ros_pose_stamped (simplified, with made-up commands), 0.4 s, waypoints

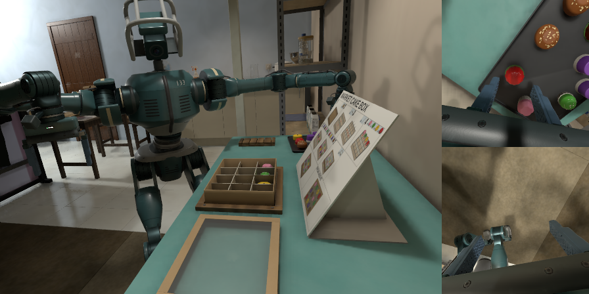R 397 -338 163, 0 0 -100, -1 -100 0, 110. L 340 664 79, 0 0 -100, -100 7 0, 54. Base. Camera 1153 -169 373, -90 32 -29, 36 93 -9
right_pose: {position: {x: 0.3973, y: -0.3380, z: 0.1633}, orientation: {x: -1.000, y: 0.004, z: -0.001, w: 0.000}}
right_gripper: {position: 0.1100}
left_pose: {position: {x: 0.3404, y: 0.6645, z: 0.0788}, orientation: {x: -0.681, y: 0.733, z: 0.003, w: 0.000}}
left_gripper: {position: 0.0539}
base: {forward: 0.0000, left: 0.0000, turn_left: 0.000}

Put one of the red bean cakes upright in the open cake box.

right_pose: {position: {x: 0.3972, y: -0.3382, z: 0.1634}, orientation: {x: -1.000, y: 0.004, z: -0.001, w: 0.000}}
left_pose: {position: {x: 0.3415, y: 0.6644, z: 0.0633}, orientation: {x: -0.680, y: 0.733, z: 0.003, w: 0.003}}
base: {forward: 0.0001, left: -0.0002, turn_left: 0.000}
